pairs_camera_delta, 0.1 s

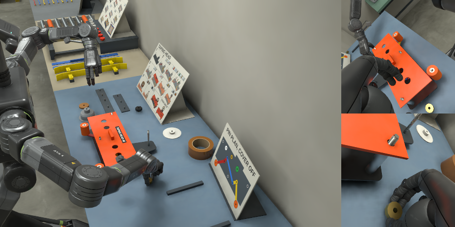R -89 275 1458, -1 83 56, 22 -54 81, 22, tips 15 25 124, 24 63 126, 6 62 125, -10 40 65, -21 39 58. L -375 -162 1659, 0 83 56, -21 -55 81, 56, tips 15 -12 124, 24 -82 125, 6 -83 125, -10 -40 66, -22 -40 59. Base. Camera 1063, 1 -83 -56

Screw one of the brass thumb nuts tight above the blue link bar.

R: position x=+0 y=+0 z=+0 grip=-16 thumb thumb_x=+2 thumb_y=+18 thumb_z=-5 index index_x=-1 index_y=-9 index_z=-3 middle middle_x=+0 middle_y=-9 middle_z=-4 ring ring_x=+0 ring_y=+0 ring_z=-3 little little_x=+1 little_y=+0 little_z=-2 | L: position x=+0 y=+0 z=+0 grip=-1 thumb thumb_x=-1 thumb_y=+0 thumb_z=+0 index index_x=+0 index_y=+0 index_z=+0 middle middle_x=+0 middle_y=+0 middle_z=+0 ring ring_x=+0 ring_y=+1 ring_z=-1 little little_x=+0 little_y=+0 little_z=+0 | base forward=+0 left=+0 turn_left=+0.0
